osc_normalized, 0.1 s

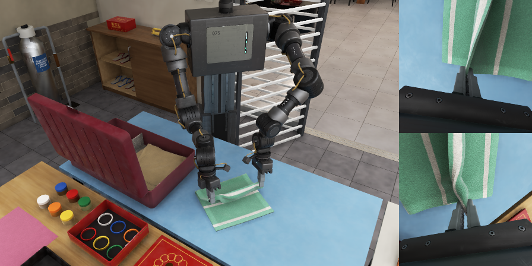R 580 -182 80, 23 6 -97, 91 34 23, 8. L 542 49 92, 27 -6 -96, -96 -10 -26, 3. Base. Camera 1505 -363 1104, -80 12 -58, 17 98 -3

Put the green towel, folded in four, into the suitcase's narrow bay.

[0.036, 0.012, -0.042, 0.004, 0.024, 0.001, 0.85, 0.040, 0.010, -0.049, 0.016, 0.019, -0.019, 0.99, 0.000, 0.000, 0.000]
